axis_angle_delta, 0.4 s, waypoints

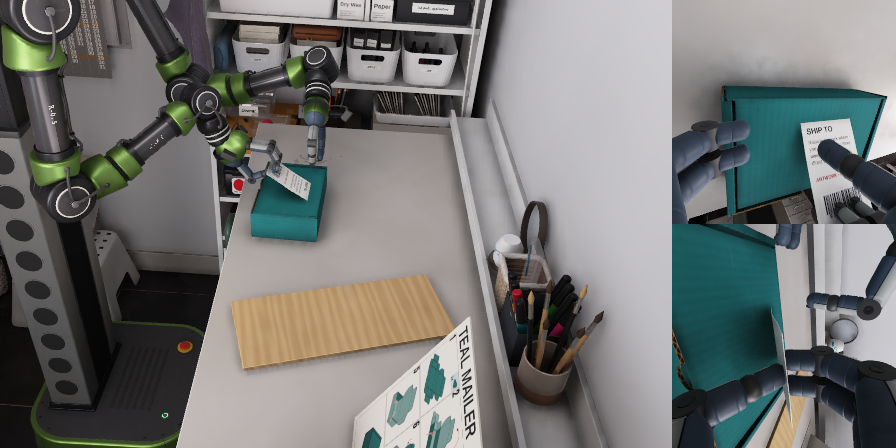R 472 -25 117, 89 -5 -44, 44 -3 90, 0, tips 0 -6 129, 12 6 130, -12 7 130. L 552 47 105, 0 -37 -93, -6 -93 37, 54, tips 0 36 134, 12 -35 134, -12 -35 135. Base. Camera 609 -1318 923, 0 81 -59, 100 3 5

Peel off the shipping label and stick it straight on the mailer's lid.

right position: -0.2 0.0 -2.2; rotation: 0.08 1.00 0.00 5.5; thumb: 0.0 0.4 -0.2; index: 0.0 -0.7 -0.4; middle: 0.0 -0.6 -0.5
left position: 0.0 -0.1 0.0; rotation: 1.00 0.06 -0.07 0.1; gripper: 5.3; thumb: 0.0 0.0 0.0; index: 0.0 0.0 0.0; middle: 0.0 0.0 0.0
base: 0.0 0.0 0.0
